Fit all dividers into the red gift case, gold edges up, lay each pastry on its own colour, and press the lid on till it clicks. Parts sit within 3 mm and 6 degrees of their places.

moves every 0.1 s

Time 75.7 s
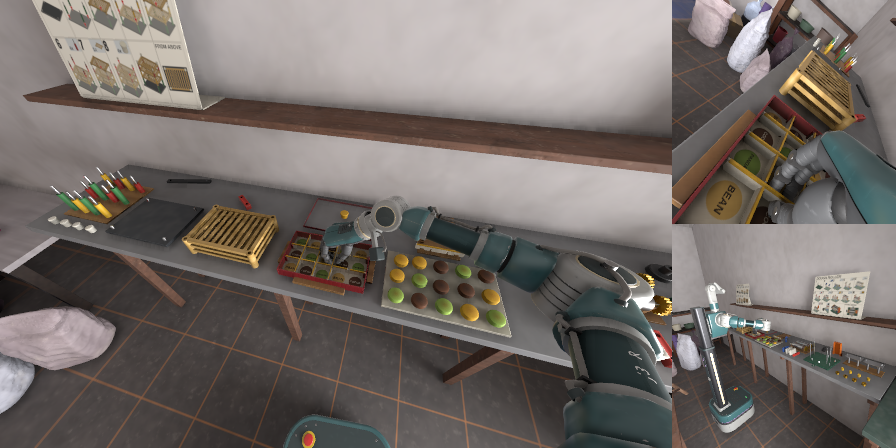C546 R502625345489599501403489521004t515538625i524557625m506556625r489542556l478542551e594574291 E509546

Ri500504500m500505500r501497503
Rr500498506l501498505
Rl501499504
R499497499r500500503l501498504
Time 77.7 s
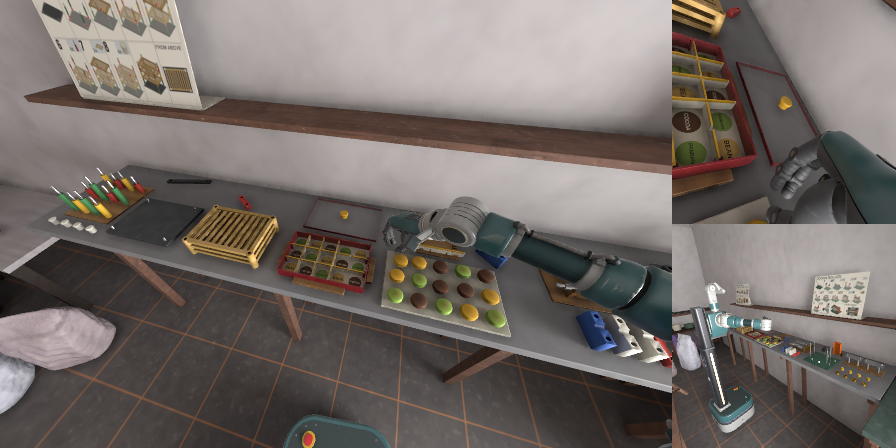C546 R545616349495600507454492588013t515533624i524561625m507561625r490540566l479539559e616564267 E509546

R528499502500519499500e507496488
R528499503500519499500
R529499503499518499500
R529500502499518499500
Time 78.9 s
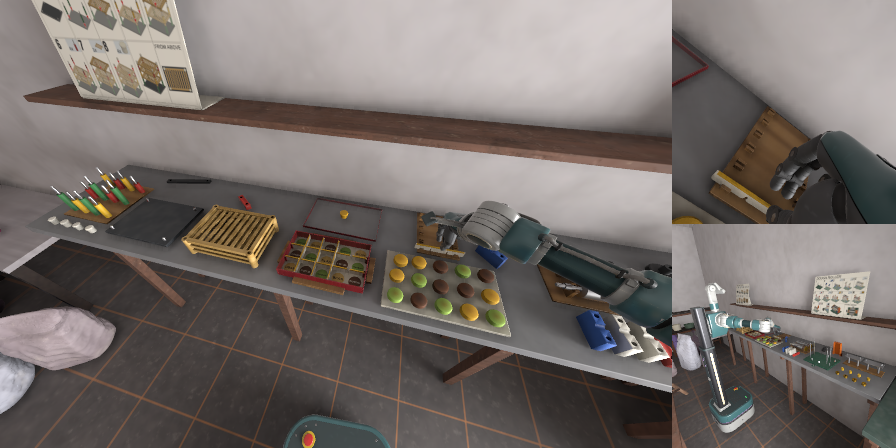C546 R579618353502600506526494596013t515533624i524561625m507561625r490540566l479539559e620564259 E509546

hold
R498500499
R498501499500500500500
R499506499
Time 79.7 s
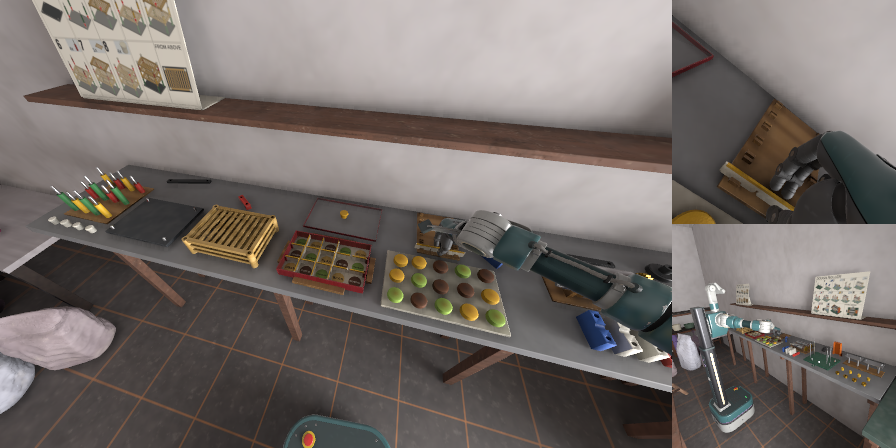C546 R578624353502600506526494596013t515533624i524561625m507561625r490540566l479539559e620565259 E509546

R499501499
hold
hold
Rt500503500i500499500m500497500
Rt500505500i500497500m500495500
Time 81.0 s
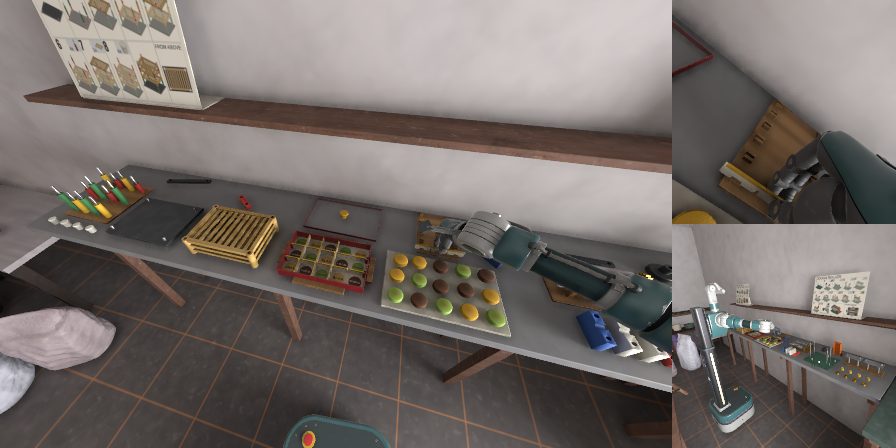C546 R578624353502600506526494596000t515539625i524553626m507554626r490540566l479539559e620565259 E509546

Rt501513496i499498498m499494497r500500497l500500498
Rt502515495i498496498m499493497
R499498499r500500497l501500497
R497488499t501513496r500500497
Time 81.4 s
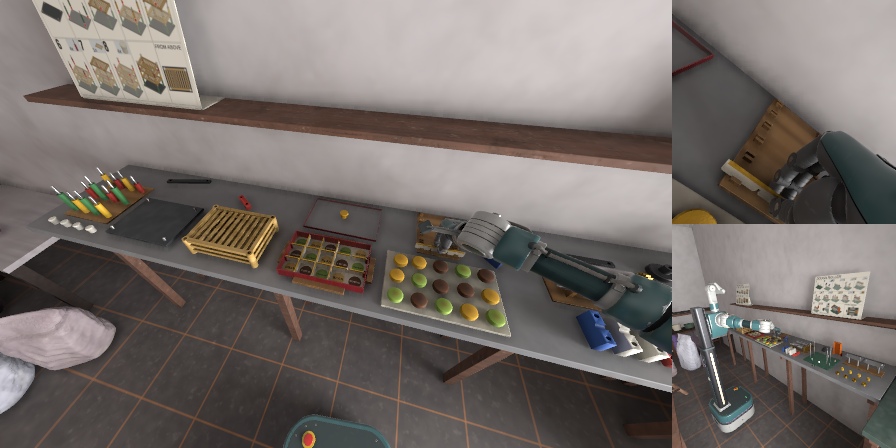C546 R578624352502600506526494596000t515541625i523554625m506554626r490540563l479539557e620565259 E509546

R494478499500498500500t501512496m500492496r500500497l501501498
R485482497500491500500l500500498
R476491495501485500500r500500497l500500498
R472496495501482500500
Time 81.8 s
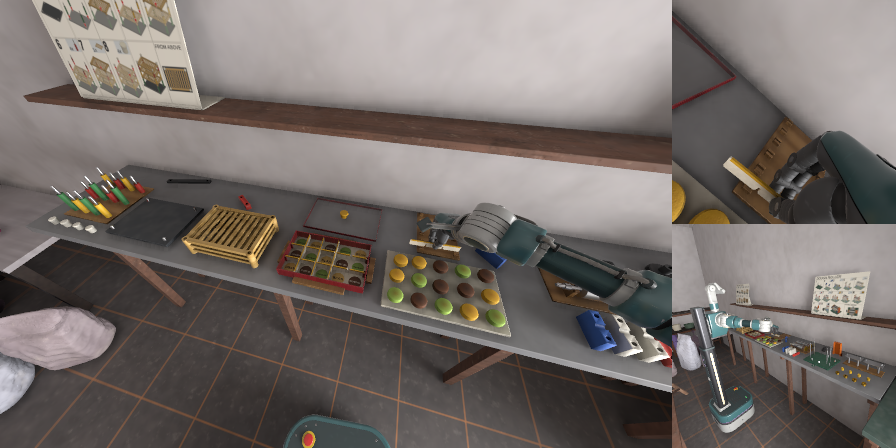C546 R571617351501600507511493599000t515541625i523554625m507553626r490540560l479539554e620563259 E509546

R471497495501481500500m499493497r500501497l500501498
R472498495501481500500
R472498494501481500500
R471497494500481500500r500501498l500501498
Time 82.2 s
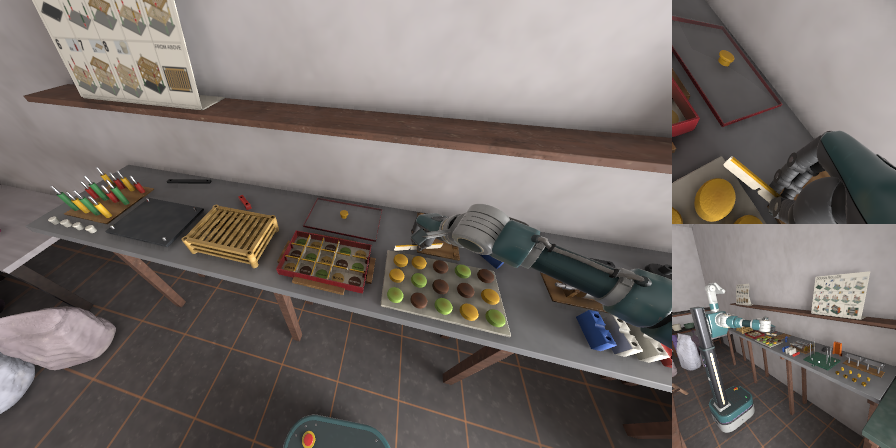C546 R559617349499600508482492598000t515541625i523554625m506553626r490541558l479540553e620563260 E509546

R471497494500481500500e497497507
R472498494501481500500e497496507
R472498494501481500500t500512495r499502499
R472498495501481500500
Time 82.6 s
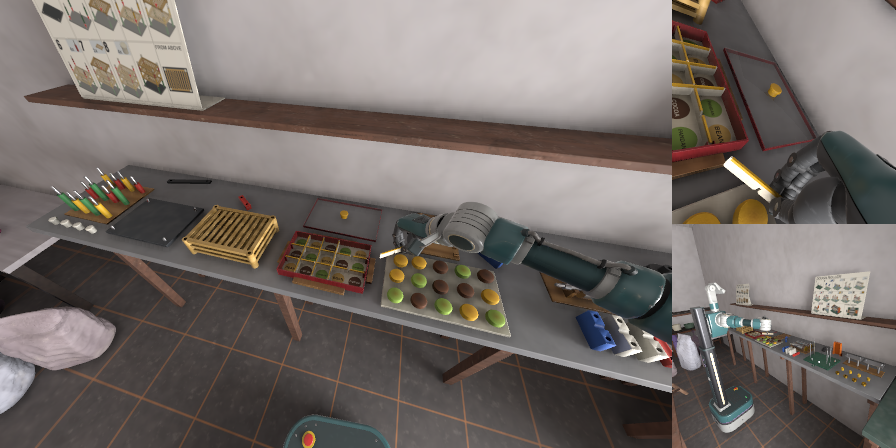C546 R547616347498600509454491589000t515541625i523554625m506553626r490543556l478541551e618563264 E509546

R472498495501481500500
R472498494500481500500
R472497494500481500500
R472497494501481500500
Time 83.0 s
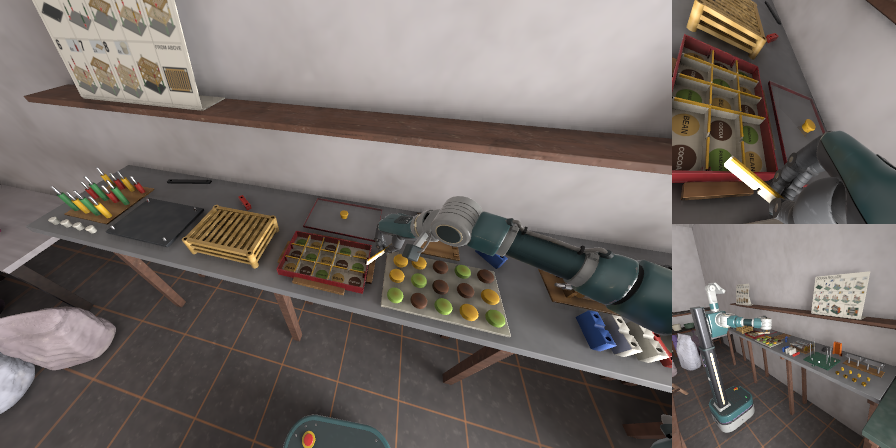C546 R535615346495600508431491572000t514541624i523554625m506553626r490543556l478541551e615563269 E509546

R472498494501482499500
R472498494501482499500
R472498495500481500500
R472498495500481500500
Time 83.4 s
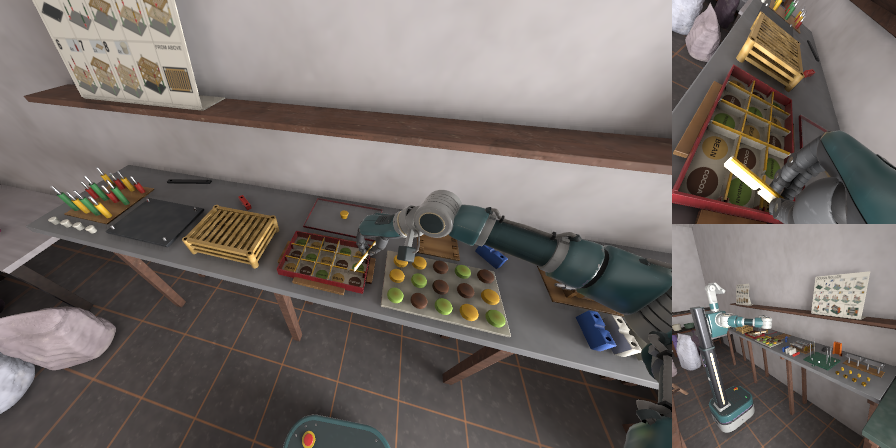C546 R523614344494600508414491550000t514541624i523554625m506553626r490543556l478541551e611563276 E509546

R472500494501481500500e486503517
R474504494501482500500e486504516
R479507495501484500500
R488506497500490500500
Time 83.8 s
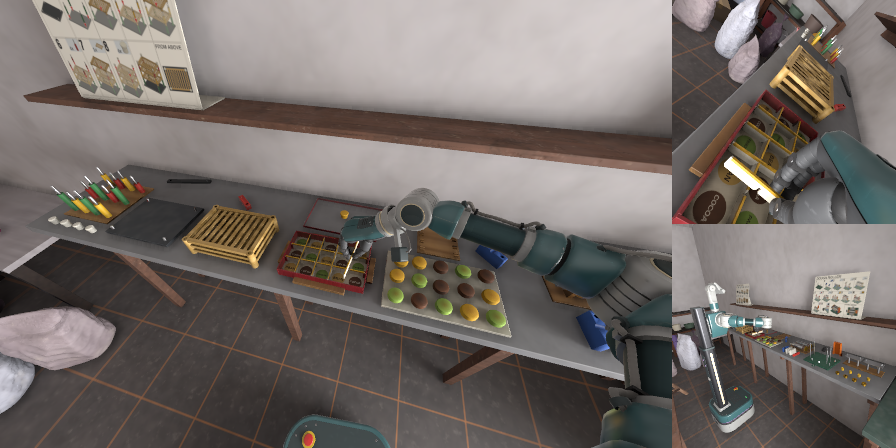C546 R514616342493599507404491527000t514541624i523554625m506553626r490543556l478541551e605565283 E509546

R496502499
hold
R499499499
hold
R499500499501497500500
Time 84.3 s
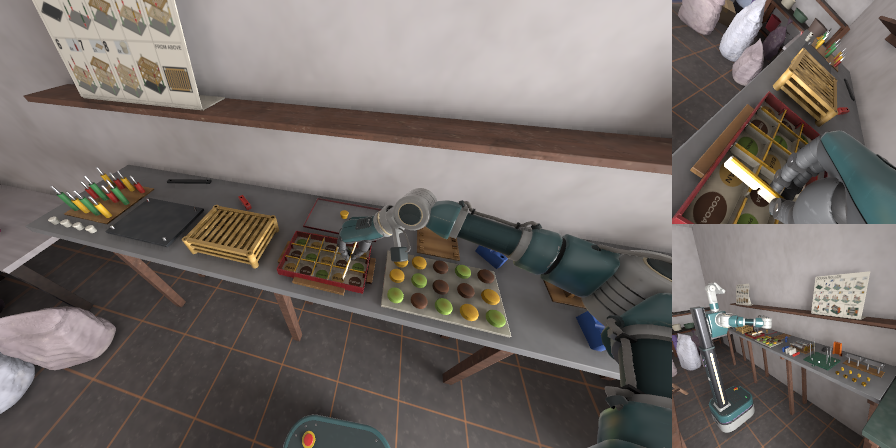C546 R513617342492599507404491526000t514541624i523554625m506553626r490543556l478541551e604566284 E509546

R499500498502495499500
R499500498502495499500t499512496m500493496
R498500498502495499500
hold
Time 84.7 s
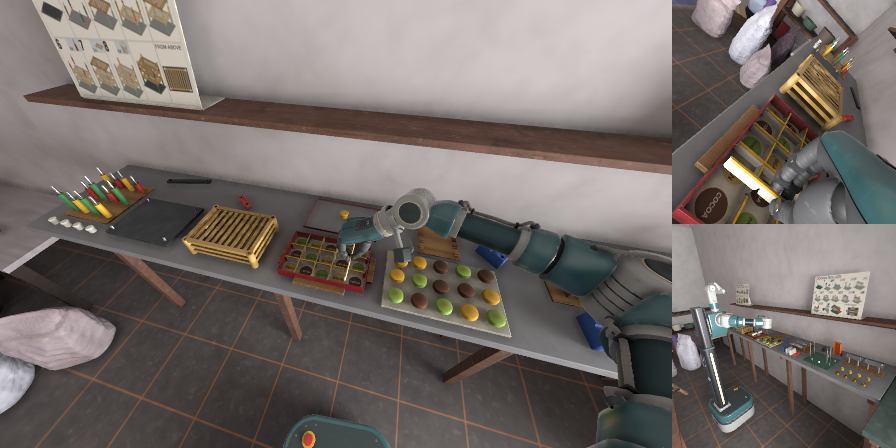C546 R513617341493599509402491518000t514541625i523554625m507552626r490543556l478541551e603566284 E509546

R499501499
R500503499
R499504499
R499504498
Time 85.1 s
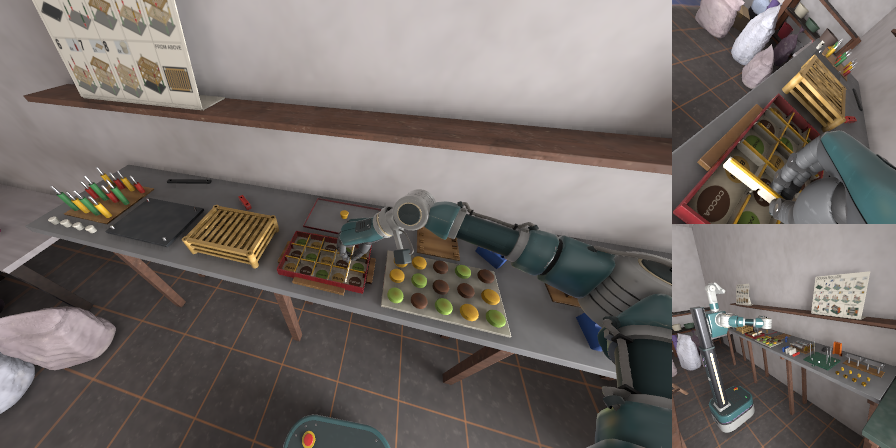C546 R513618341493599510402491517000t514541625i523554625m507553625r490543556l478541551e603567284 E509546

R498504498
R499505498499500500500
R499506499497500500500
R499508500497500501500
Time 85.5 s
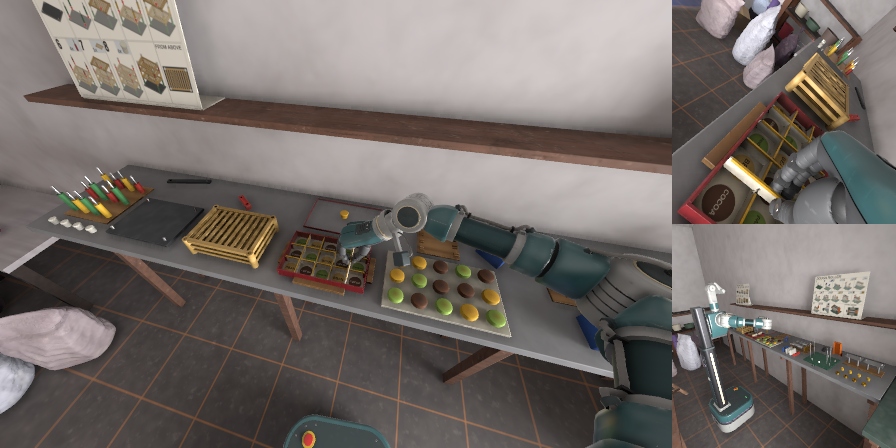C546 R513620341493599507402492518000t514541625i523554625m507553625r490543556l478541551e603568284 E509546

R499510501497500501500
R499510500
R499508500
R499505499
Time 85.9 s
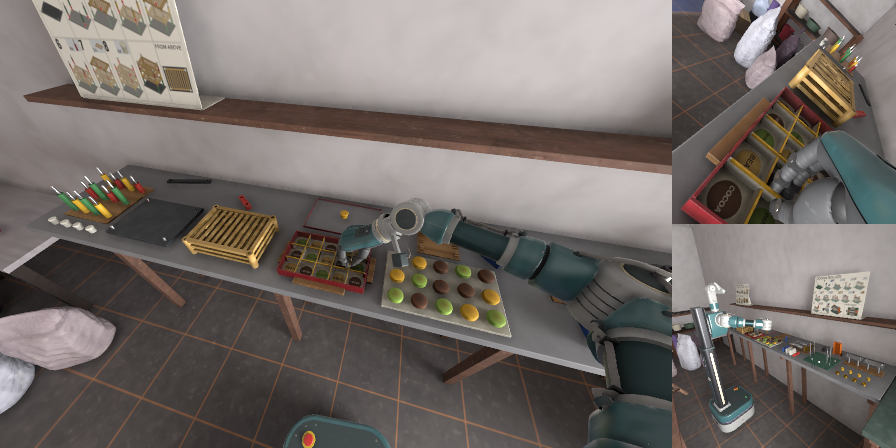C546 R513624341492600505402491518000t514541625i523554625m507553625r490543556l478541551e602571285 E509546

R499502499
hold
hold
Rt500506498i500498499m499496498
Rt500499500i500499500m500499500
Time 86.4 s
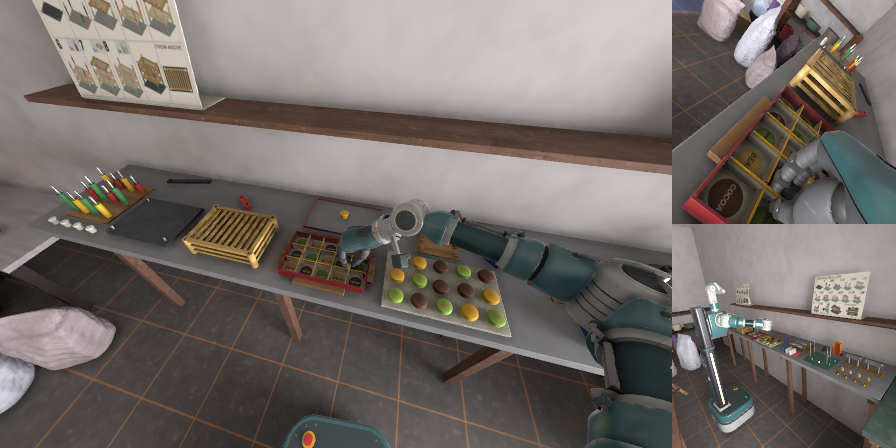C546 R513625341492600505402491518000t514540625i523554625m507553626r490543556l478541551e602571285 E509546

Ri500501500m500501500
Rt500499500i500502500m500502500
Rt500499500i500503500m500503500
Rt500497500i500503500m500503500
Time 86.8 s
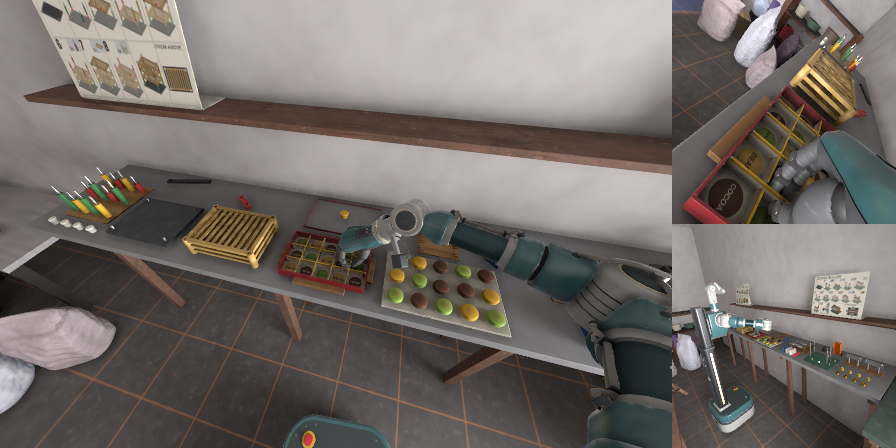C546 R513625341492600505402491518003t514538625i523557625m507555626r490543556l478541551e602571285 E509546

Rt500493500i500506500m500507500r500498504l500500502
Rt500494500i500504500r500499503l500499503
Rt500496500m499504500r500498507l501498506
Rr500500504
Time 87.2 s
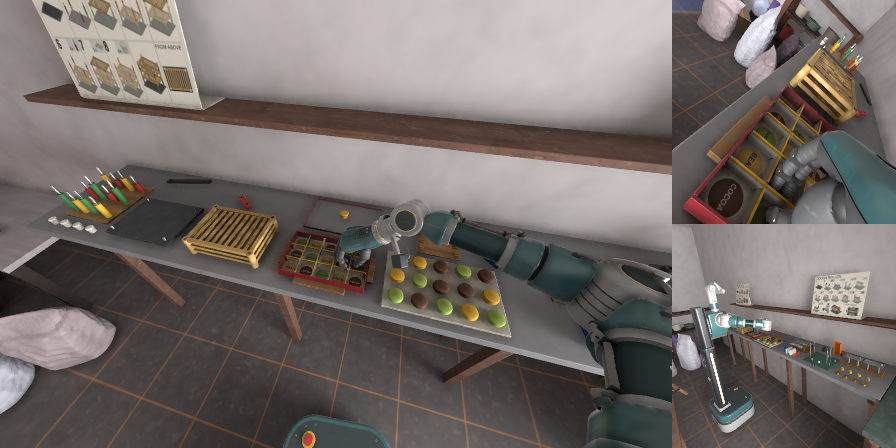C546 R513625341492600505402491518014t514532625i523561625m507561626r490541561l478540555e602571285 E509546

R499494499r500500504l500500503
R499485499t501500500r500500502l500500502
R499479500r500500502e502487502
R499479500l501500502
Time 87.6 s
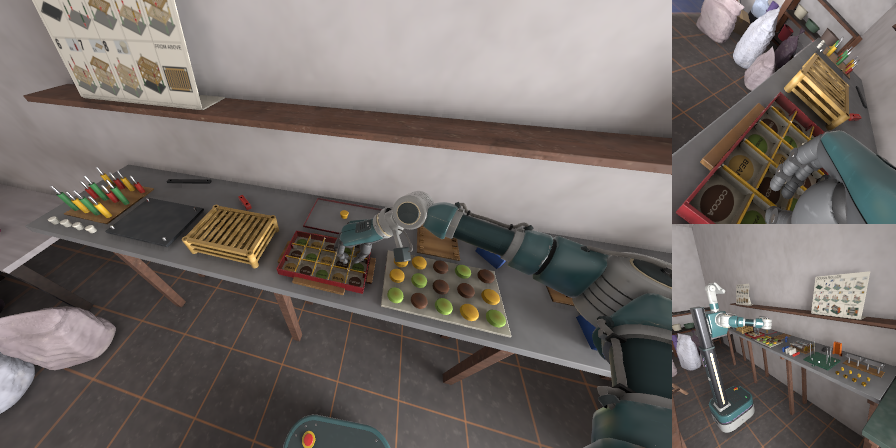C546 R513619341492600505402491518014t515532625i523561625m506561626r490541564l478539558e603568285 E509546

R499484499r500500502
R499492499r500499501l501500501
hold
Rr500499501
hold
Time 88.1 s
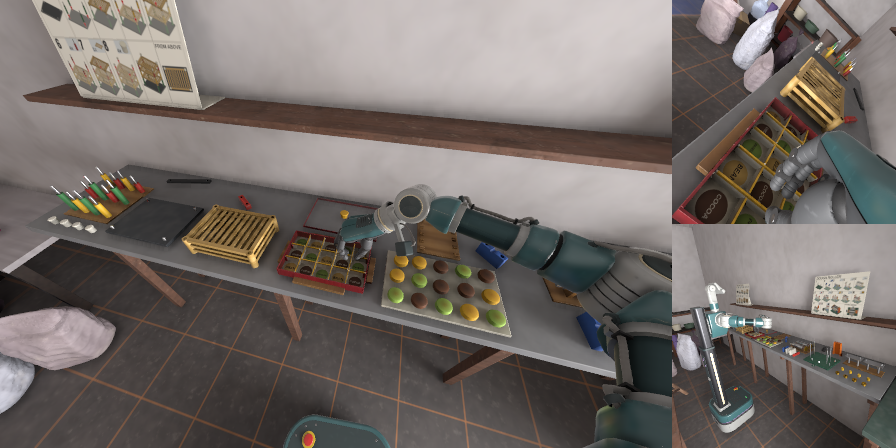C546 R513615341492600505402491518014t515532625i523561625m506561626r490540566l479539559e603566285 E509546

Rt500499500i501502501m500499499
Rt500490502i500513503m499493494
Rt500474502i497529502m499482475
Rt500463500i493537499m500484461
Rt500465497i494532496m501491462
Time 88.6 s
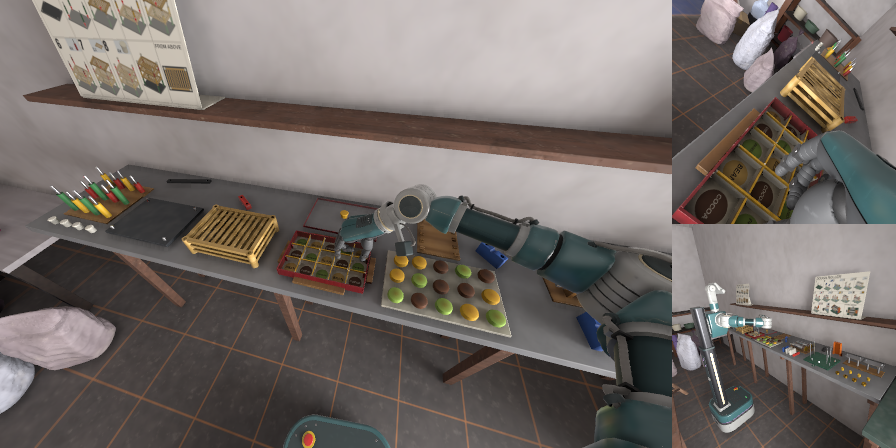C546 R513616341492600505402491518041t515510627i521588628m505544602r490540566l479539559e603566285 E509546

Ri494518496m501500474
Rt500490497m500500487
hold
Rm500500498
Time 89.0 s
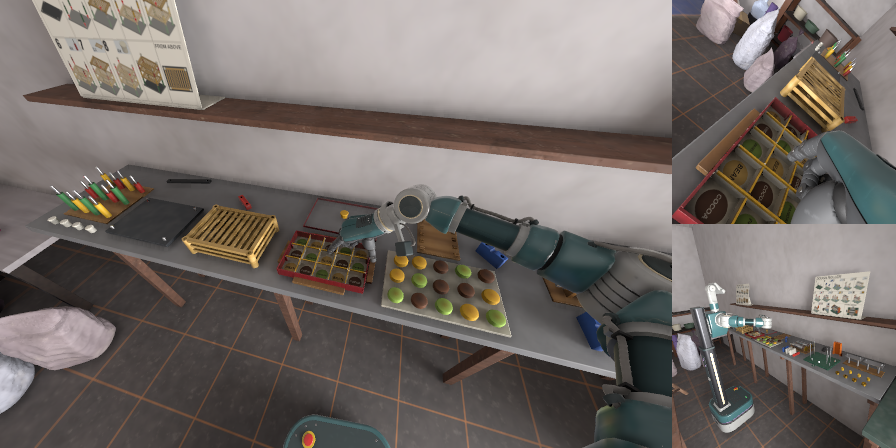C546 R513616341492600505402491518071t515489623i515605624m506543575r490540566l479539559e603566285 E509546

hold
hold
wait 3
R510500496500503500500t500509502i500491502
R523500492500506499500t500514502i500486502
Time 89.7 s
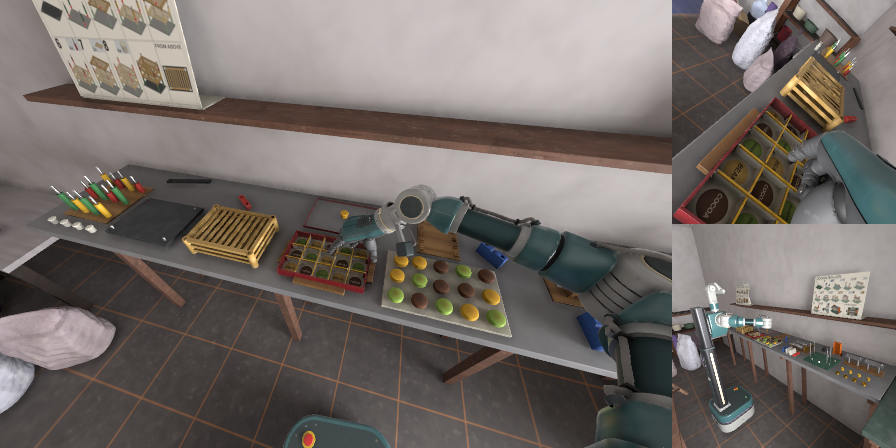C546 R515616341492600505402491519070t515489623i515604624m506544575r490540566l479539559e604565284 E509546

R537499488499509499500t500516501i500484501
R544499486498511499500t500512500i500488500
R547500485499512499500t500510500i500489500e527492461
R547500486499512499500t500512500i500488500
